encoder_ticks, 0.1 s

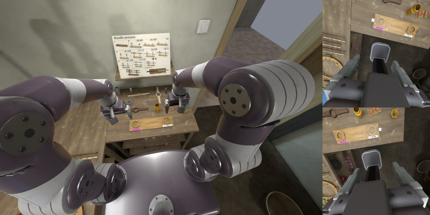R joints -8 -3 10 124 -1 47 9, 340 -149 420, 4 -1 -100, 0 -100 1, 94. L joints -9 -4 9 125 0 46 9, 338 150 421, 5 -1 -100, 0 -100 1, 94. Torso joints 818. Base. Head -10 55. Camera 14 -9 923, 57 -10 -82, -17 -98 0
1958,2011,2158,3460,2040,2584,2145,94,1948,2007,2149,3474,2045,2576,2149,94,818,0,0,2048,1935,2669

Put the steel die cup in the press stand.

1960,2011,2158,3460,2041,2583,2143,94,1946,2007,2149,3474,2044,2576,2152,94,818,5,13,2038,1935,2669
